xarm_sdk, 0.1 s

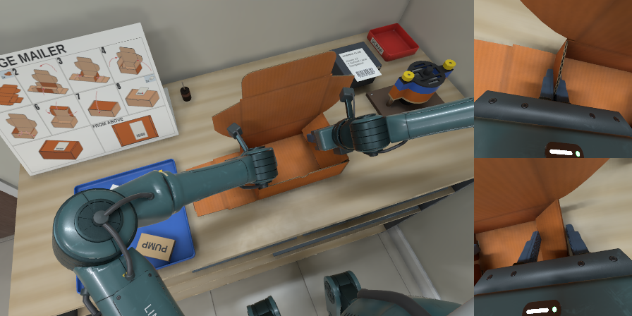R 518 -123 54, 56 2 -83, 2 -100 -1, 48. L 521 85 19, 50 0 -87, 1 -100 0, 2. Base. Camera 196 174 678, 46 -10 -88, -29 -96 -5
right.set_servo_cartesian([518.2, -123.2, 53.9, -179.4, -33.8, 0.6])
right.set_gripper_position(370)
left.set_servo_cartesian([520.8, 85.2, 18.7, 179.9, -30.1, 0.4])
left.set_gripper_position(17)
base.move(0.0, 0.0, 0.0)

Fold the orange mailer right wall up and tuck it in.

right.set_servo_cartesian([520.9, -135.0, 48.1, -180.0, -33.9, 0.8])
right.set_gripper_position(72)
left.set_servo_cartesian([522.1, 86.8, 4.2, 179.8, -30.8, 0.4])
left.set_gripper_position(2)
base.move(0.0, -0.1, 0.0)
